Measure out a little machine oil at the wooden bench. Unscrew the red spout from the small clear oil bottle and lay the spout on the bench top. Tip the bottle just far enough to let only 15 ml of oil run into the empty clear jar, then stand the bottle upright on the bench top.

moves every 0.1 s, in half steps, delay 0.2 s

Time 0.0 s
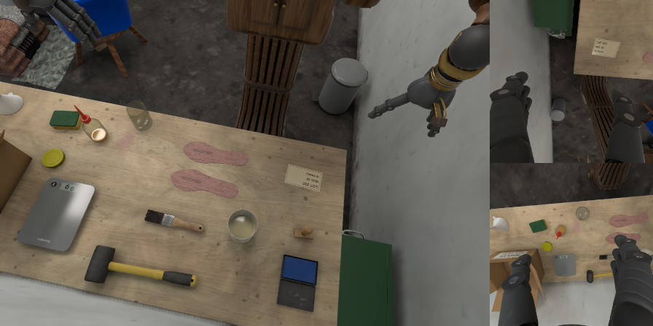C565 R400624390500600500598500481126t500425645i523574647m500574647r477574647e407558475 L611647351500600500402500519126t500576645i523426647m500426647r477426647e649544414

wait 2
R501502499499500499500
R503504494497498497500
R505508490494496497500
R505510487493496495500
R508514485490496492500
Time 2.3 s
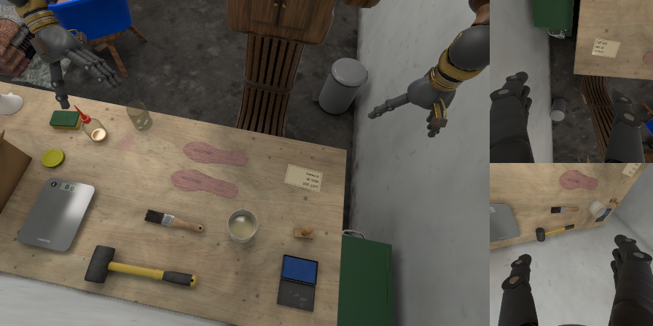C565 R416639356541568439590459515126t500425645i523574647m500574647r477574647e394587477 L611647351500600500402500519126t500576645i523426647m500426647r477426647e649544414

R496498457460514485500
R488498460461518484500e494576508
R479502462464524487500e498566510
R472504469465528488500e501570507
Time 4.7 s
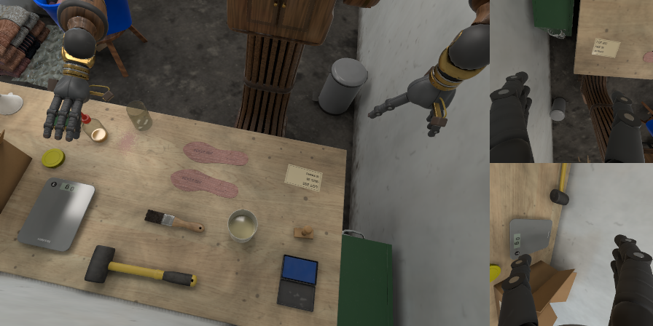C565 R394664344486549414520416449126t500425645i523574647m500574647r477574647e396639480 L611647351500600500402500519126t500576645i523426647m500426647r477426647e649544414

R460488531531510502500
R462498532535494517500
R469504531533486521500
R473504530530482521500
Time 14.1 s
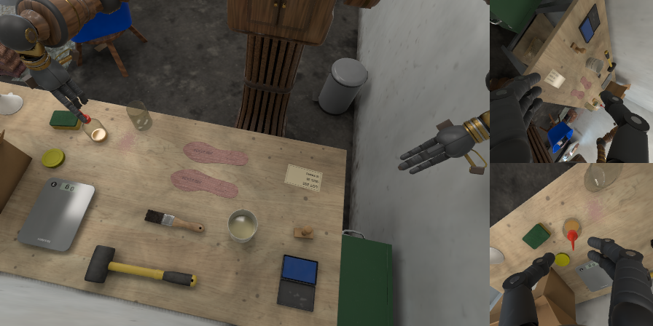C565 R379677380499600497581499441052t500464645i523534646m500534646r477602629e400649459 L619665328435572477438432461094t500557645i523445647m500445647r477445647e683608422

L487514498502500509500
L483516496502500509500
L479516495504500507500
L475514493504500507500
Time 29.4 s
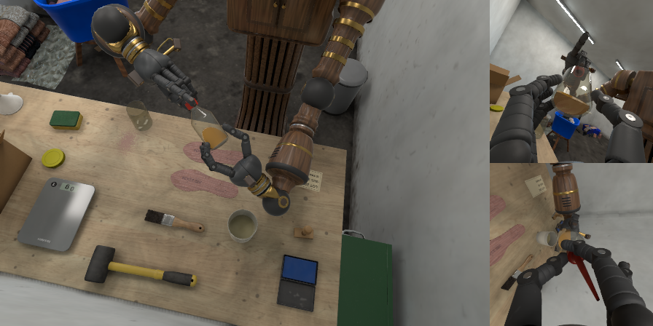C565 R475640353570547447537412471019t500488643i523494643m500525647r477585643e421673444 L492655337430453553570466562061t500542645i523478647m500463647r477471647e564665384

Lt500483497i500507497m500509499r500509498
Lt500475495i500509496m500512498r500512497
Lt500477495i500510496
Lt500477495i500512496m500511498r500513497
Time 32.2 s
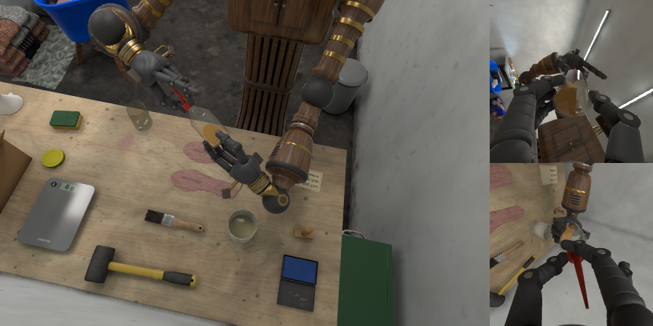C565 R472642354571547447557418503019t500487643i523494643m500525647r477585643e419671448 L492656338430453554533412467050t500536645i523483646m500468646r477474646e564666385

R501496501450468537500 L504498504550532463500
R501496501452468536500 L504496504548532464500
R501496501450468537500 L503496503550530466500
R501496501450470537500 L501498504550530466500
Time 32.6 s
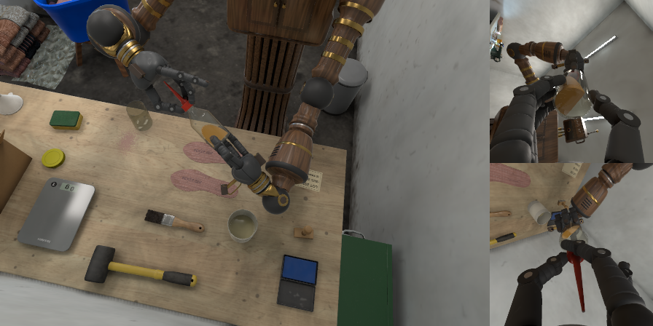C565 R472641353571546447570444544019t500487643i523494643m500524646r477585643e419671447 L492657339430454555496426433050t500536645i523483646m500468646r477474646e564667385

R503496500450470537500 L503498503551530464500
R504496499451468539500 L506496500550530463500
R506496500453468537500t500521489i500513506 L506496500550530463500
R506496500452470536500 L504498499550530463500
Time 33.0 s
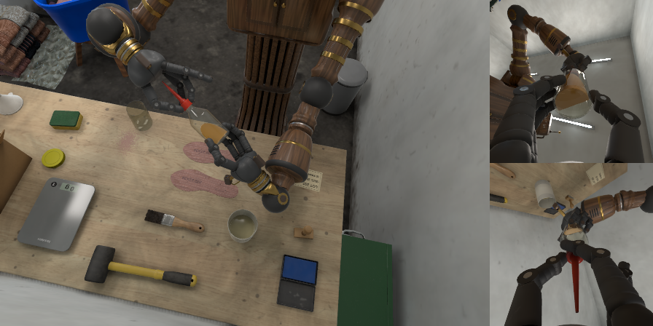C565 R472641353571546447566485574020t500486644i523493643m500523646r477585643e419671446 L493656340431453555461460417050t500536645i523483646m500469646r477474646e564668386

R504496502452470536500 L501498501548530464500
R503496506452468536500 L501496501548530464500
R503496506454472533500m500464482 L500496500550530463500
R501496504462476526500i500512505m500462480 L499496501549530461500
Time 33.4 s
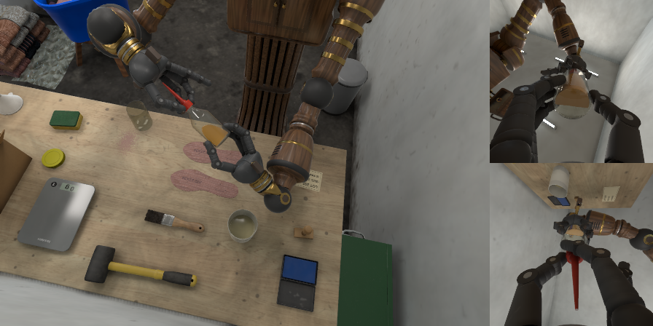C565 R473640353571547447544529585020t500486644i523493643m500523646r477585643e420672445 L494656340431453555436503423050t500536645i523483646m500469646r477474646e565669387

R503496503472482520500 L499496501549530461500
R504496502480488513500 L499498499549530461500
R504498502488492508500 L499498499538524471500
hold
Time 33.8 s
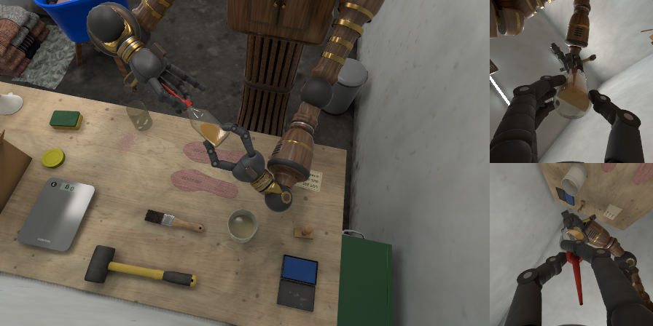C565 R473640353570547447522557579019t500486644i523493643m500523646r477585643e419671445 L494655340431453554428547449050t500536645i523483646m500469646r477474646e565669387

L499500501504502496500
hold
hold
R500496503
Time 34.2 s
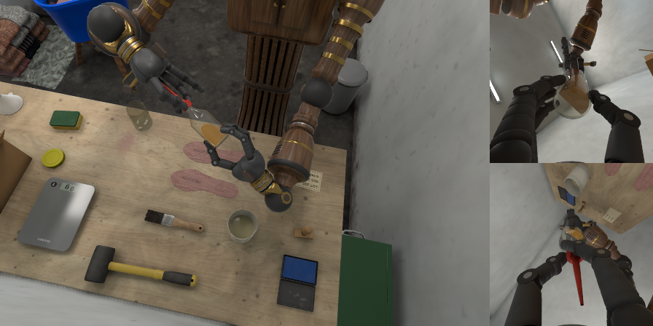C565 R473640353571547447518560578019t500486644i523494642m500523646r477585643e419671445 L494654339431452554429559462050t500536645i523483646m500469646r477474646e565669387

R500492508499500499500
R497492508
R491494505
R490494504
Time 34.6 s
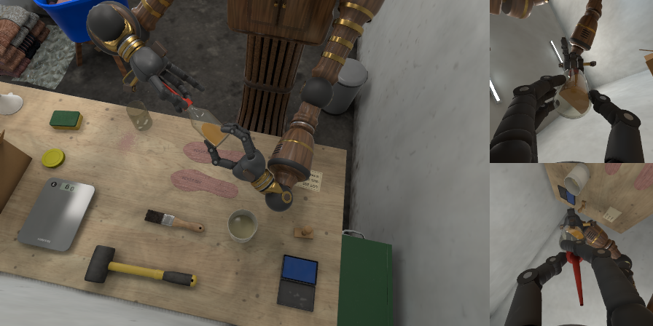C565 R473639354571547447518561577019t500486644i523494642m500523646r477585643e419671446 L495654340431452554429559462050t500536645i523483646m500469646r477474646e565669388

R491494505
R495494507
hold
hold
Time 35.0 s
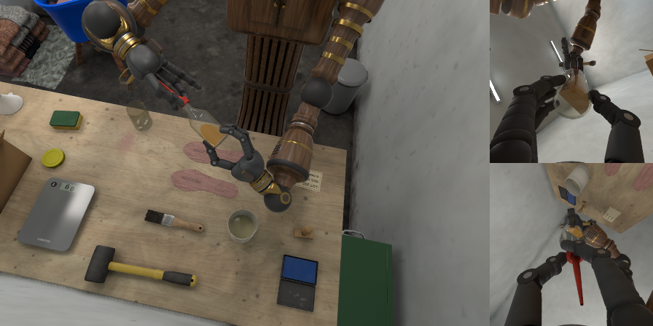C565 R471638355571546447518561577019t500486644i523494642m500523646r477585643e415668448 L494654339431452554429559462050t500536645i523483646m500469646r477474646e565669387

hold
hold
hold
hold
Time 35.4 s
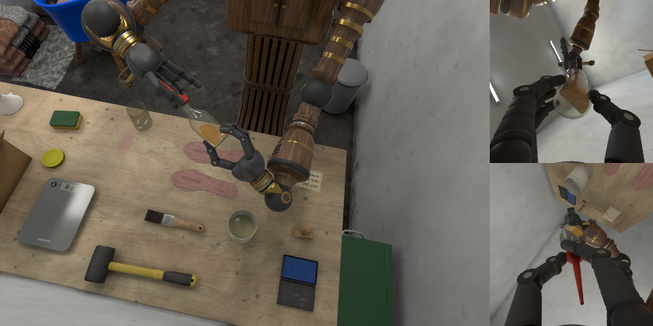C565 R471638355571546447518561577019t500486644i523494642m500523646r477585643e415667449 L494654339430452554429560462050t500536645i523483646m500469646r477474646e565669387

R504498504
hold
R501498504
hold
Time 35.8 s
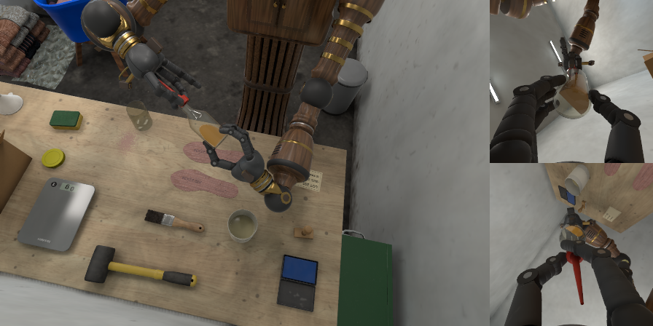C565 R471638355571546447519560577019t500486644i523494642m500523646r477585643e415667449 L494655339430452554429560462050t500536645i523483646m500469646r477474646e565669387

R501500499501500501500
hold
R499498501504504496500
R494494505509508492500
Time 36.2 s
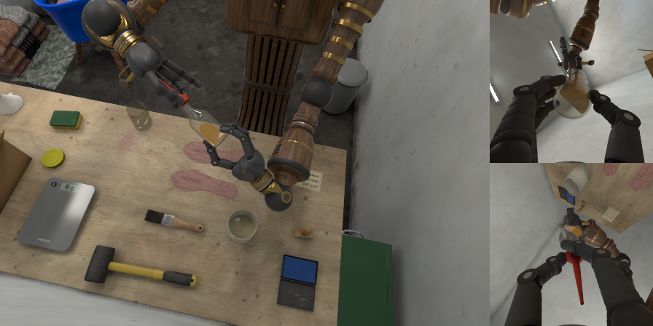C565 R471638356571547447518560578019t500486644i523494642m500523646r477585643e415668449 L494654339430453554430560461050t500536645i523483646m500469646r477474646e565670387

R487490512518512487500
R480490510526518481500
R462508488531528483500 L499500501
R447528462530536489500
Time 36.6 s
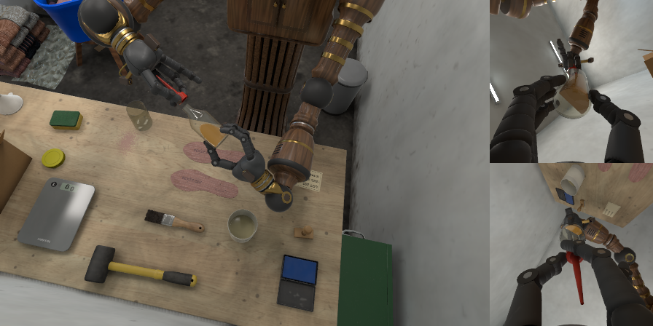C565 R469636357570547447528550582019t500486644i523494642m500523646r477585643e412665451 L494654339430452554430560461050t500536645i523483646m500469646r477474646e565670387

R438542446531542493500 L502498496499496501500
R436548444531544493500 L506494495496492504500
R436552447531546493500 L508490490492488510500
R434556451534548493500 L508488485491482514500
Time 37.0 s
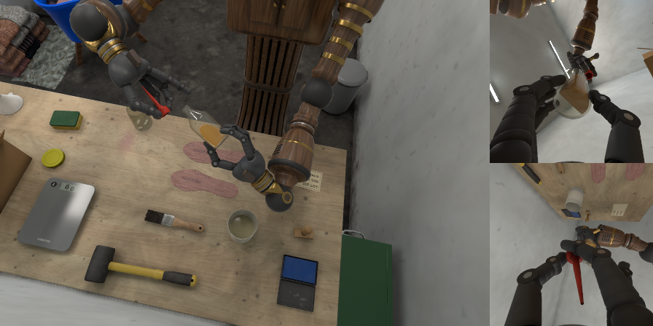C565 R457643348559554440554527579019t500486644i523494642m500523646r477585643e412664450 L494654339429452553430559459050t500536645i523483646m500469646r477474646e565670388

R434558454536550492500 L508488479488478516500
R440562457536550492500 L508488476488476516500
R447562465536548492500t500522488m500463481 L510484475489474518500
R453562472536548492500 L514486477488474519500
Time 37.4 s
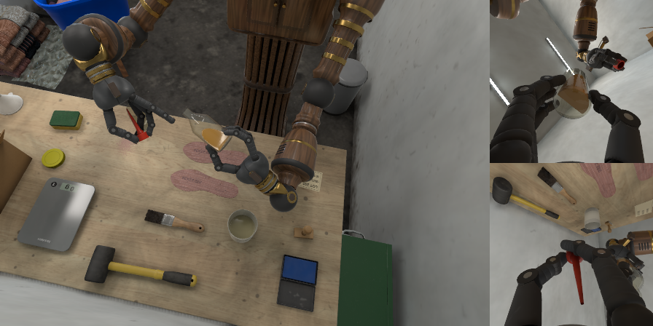C565 R442656337541567438581504559019t500486644i523494642m500523646r477585643e418669443 L496652335428449547431548445050t500536645i523483646m500469646r477474646e567671388

R460560480534550493500 L514486479486476518500
R465560486534550493500 L512484481486476518500
R472560490534550493500 L514484479486474518500
R478560490536548495500 L513486475489474518500
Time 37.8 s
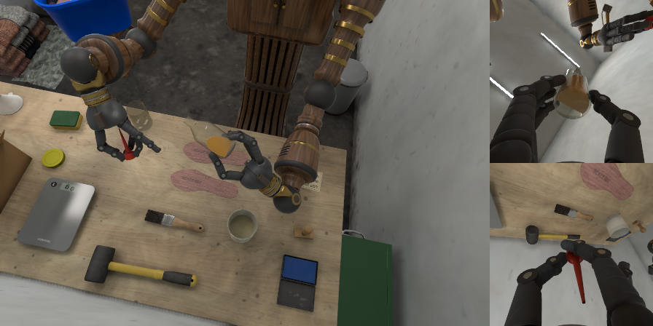C565 R433669332527579444595488529019t500487643i523494643m500524646r477585643e426672435 L498650330427444539436535431050t500536645i523483646m500469646r477474646e568672388

R485558492536548495500 L513488472489474518500
R490556498534550496500 L513486472488474516500
R494554505536550497500 L512486478486474518500
R499550511535548500500 L509484481488476519500
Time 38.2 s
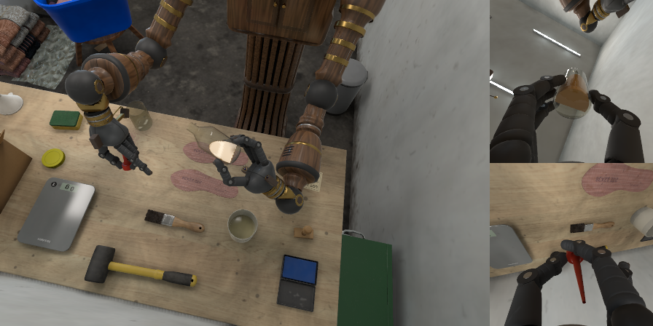C565 R427684331512592462597480483019t500487643i523494643m500524646r477585643e435674426 L501646324429436529449518416050t500536645i523483646m500469646r477474646e569672388

R502558514534544502500 L509486481488478516500
R502568511531538502500 L507488481491480514500
R501578507524526503500 L504492486494484511500
R501584504516512499500 L502494493495490507500
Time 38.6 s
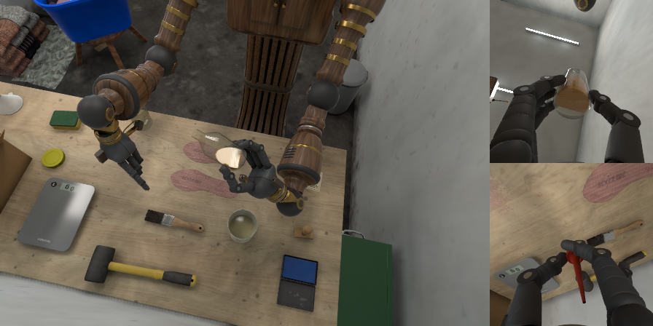C565 R426695333504598481586487451019t500487643i523494643m500524646r477585643e444674419 L503643319432431524462505408050t500536645i523483646m500469646r477474646e570670386

R500580503510504499500 L501496499
R500570503507500499500
R500560500
R500550500
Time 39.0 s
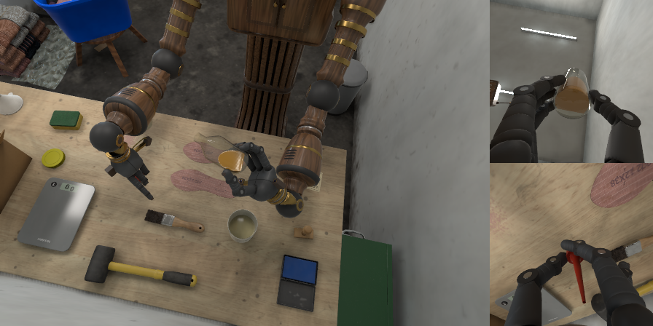C565 R426715334503600496579495439019t500487643i523494643m500524646r477585643e449675417 L504642317434428521470500405050t500536645i523483646m500469646r477474646e569669385

R501538501500500500500
R501528501
R500520500
R500514500
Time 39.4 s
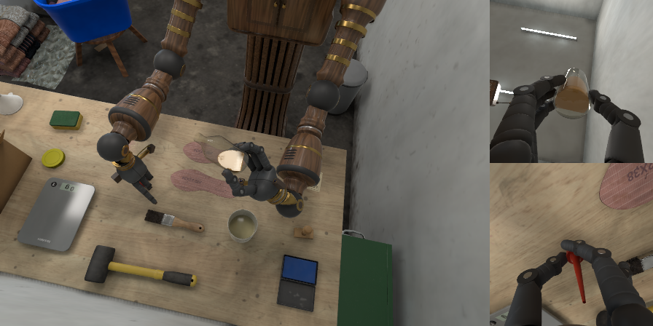C565 R426725334503600497579496439019t500487643i523494643m500524646r477585643e450676417 L504642317434428521470500405050t500536645i523483646m500469646r477474646e569669385

R500508500
hold
hold
R500498503
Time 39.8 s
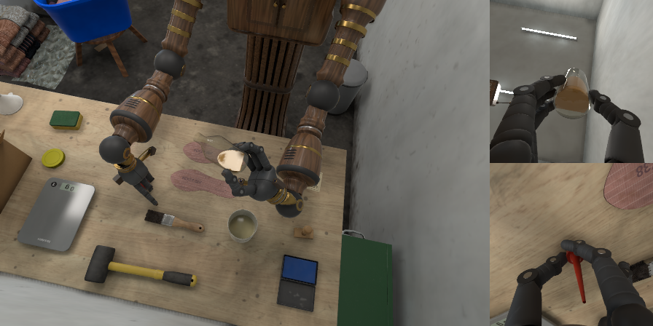C565 R426728334503600497579496439019t500487643i523494643m500524646r477585643e450676417 L504642317434428521470501405050t500536645i523483646m500469646r477474646e569669385

hold
R499500501
hold
hold
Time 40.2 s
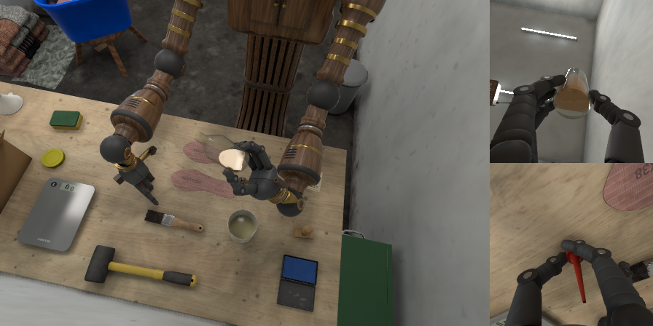C565 R427728334503600497579496439019t500487643i523494643m500524646r477585643e451676417 L504642317434428521470500405050t500536645i523483646m500469646r477474646e570669385

hold
hold
L503498503
L507498505
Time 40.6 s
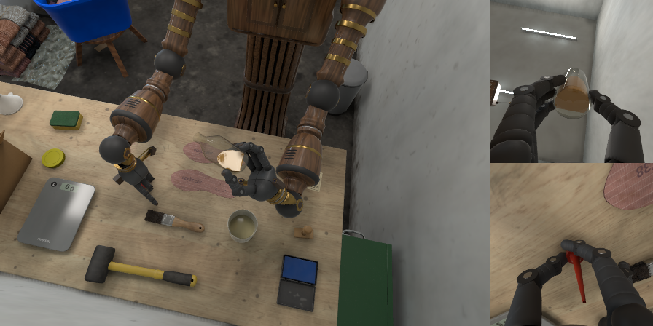C565 R426728334503600497579496439019t500487643i523494643m500524646r477585643e450676417 L504642317434428521470500405050t500536645i523483646m500469646r477474646e569669385

hold
L501498501
hold
Li500508498r500513497
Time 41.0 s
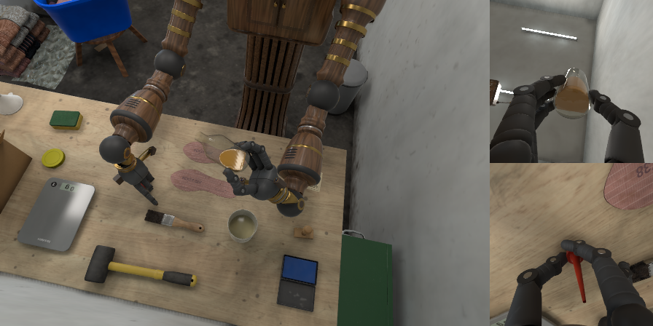C565 R426728334503600497579496439019t500487643i523494643m500524646r477585643e450676417 L504642317434428521470500405050t500536645i523483646m500469646r477474646e570670386

Rt500515493i500506504m500474490
Rt500504499i500502501m500493499
Rt500499500i500501500m500501500
R500500500t500497500i500503500m500502500
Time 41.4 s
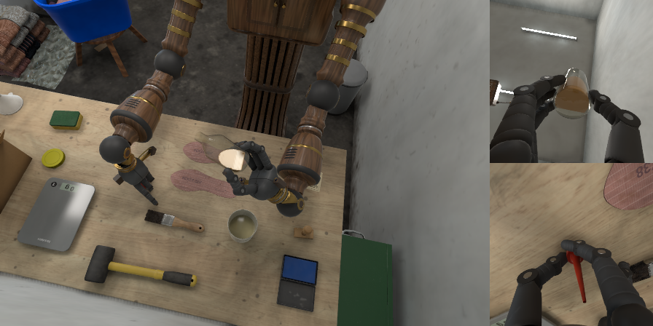C565 R426728334503600497579496439020t500487643i523494643m500524646r477585643e450676417 L504642317434428521470500405050t500536645i523483646m500468646r477474646e570670386

Rt500496500i500504500m500502499
Rt500494500i500509501m500504499r500502499
Rt500482501i500530503m500513499r500509494
Rt500475501i500542503m500518500r500512491
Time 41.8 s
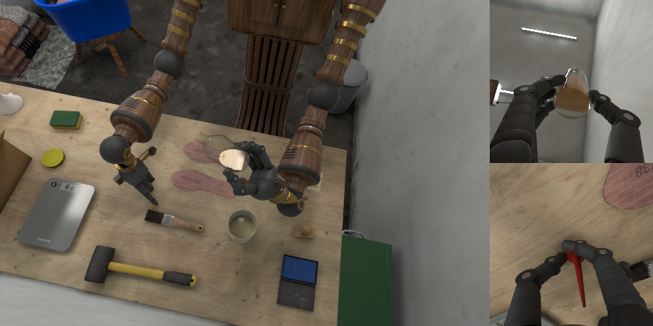C565 R426728334503600497579496439026t500484643i523496642m500528647r477585643e450676417 L504642317434428521470500405050t500536645i523483646m500468646r477474646e570670385

Rt500474500i500542501m500517499 L500498503
Rt500478500i500520501m500505500r500508494
Rt500484499i500503501m500496500r500508494 L501500499
Rt500490500m500491501 L501500499
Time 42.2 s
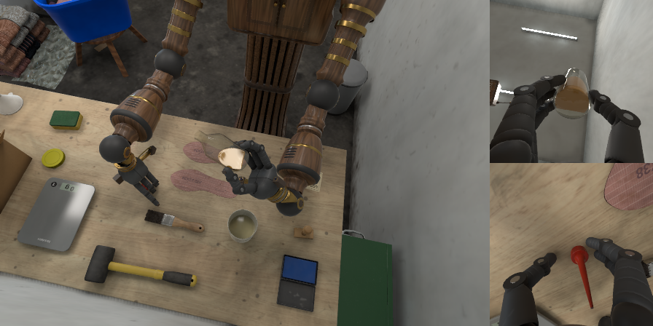C565 R426728334503600497579496439064t500464644i523535645m500546646r477596635e450676417 L504642318434428521470500405050t500536645i523483646m500468646r477474646e570670386

Rt500495500i500495501m500491500
Rt500499501m500491500
Rt500502501m500494500r500502498
R498500504t500504501
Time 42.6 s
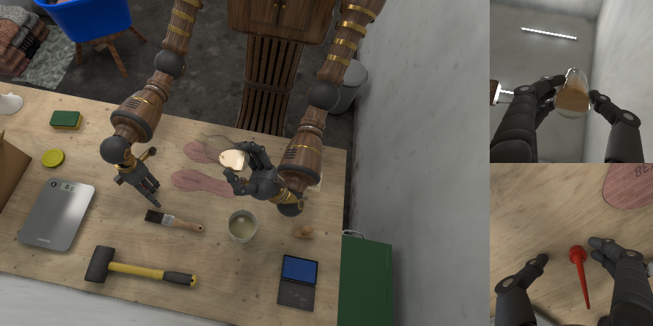C565 R427728333503600497579496439067t500453644i523534646m500538647r477601631e451676417 L504642317434428521470500405050t500536645i523483646m500468646r477474646e570670386

Rt500506501
Rt500507501
Rt500508501
Rt500509501
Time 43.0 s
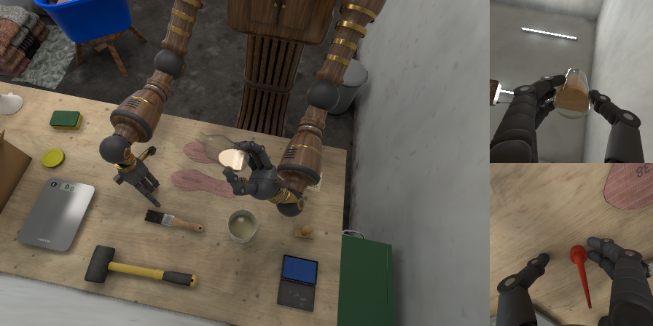C565 R426728334503600497579496439060t500456645i523533647m500533647r477601631e451676417 L504642317434428521470500405050t500536645i523483646m500468646r477474646e570670386

Rt500509501
Rt500508500
Rt500507500
hold
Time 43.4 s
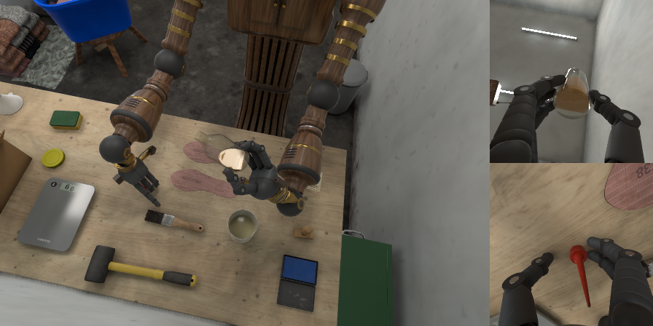C565 R426727334502600497579496439054t500462645i523533647m500533647r477601631e451676417 L504642318434428521470500405050t500536645i523483646m500468646r477474646e570670386

hold
Rt500504499
Rt500503499
R503504500t500502499 L500498500
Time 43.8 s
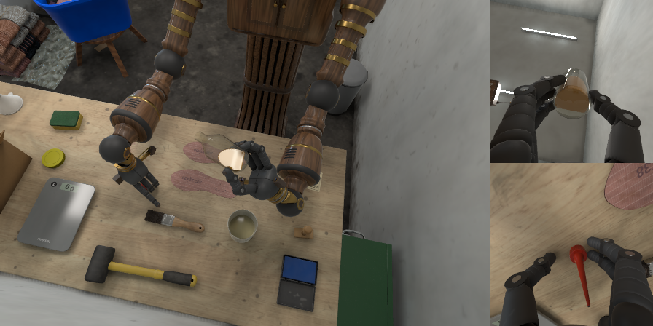C565 R426727334502600497579496439050t500466646i523533647m500533647r477601631e450676417 L504642317434428521470500405050t500536645i523483646m500468646r477474646e570670386

L500498500
R499502501t500499500 L497500500
R499498501 L497500500
R500490500t500498500
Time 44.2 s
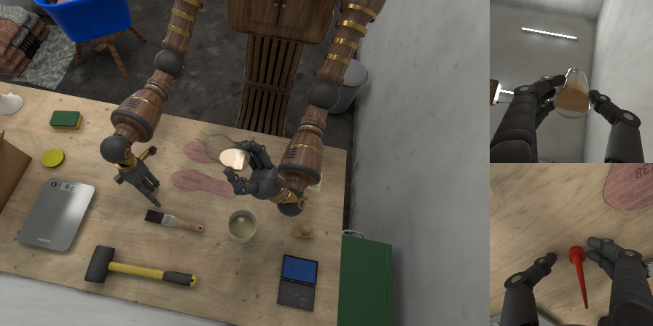C565 R427728334503600497579496439048t500468645i523533647m500533647r477601631e451676417 L505642317434428521470500405050t500536645i523483646m500468646r477474646e570670386

R500472500t500497500
R500448500t500498500
R501428499
R501418499
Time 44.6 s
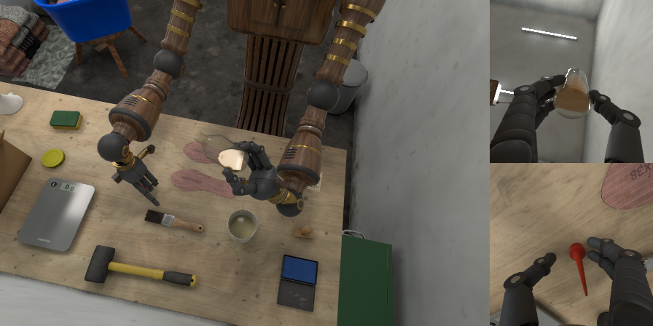C565 R426724334503600497579496439049t500466645i523533647m500533647r477601631e450676417 L504642317434428521470500405050t500536645i523483646m500468646r477474646e570670386

R500416500
R500418500496500501500
R501430501491500502500
R501452504489500502500
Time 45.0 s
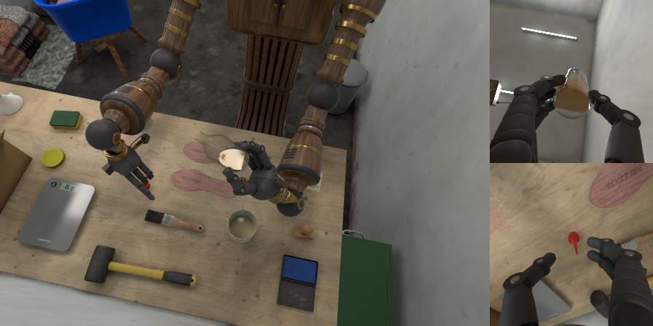C565 R426706334503600496579495439050t500466645i523533647m500533647r477601631e448673415 L504642317434428521470500405050t500536645i523483646m500468646r477474646e570670386

R500470503490500501500
hold
R500496500
hold
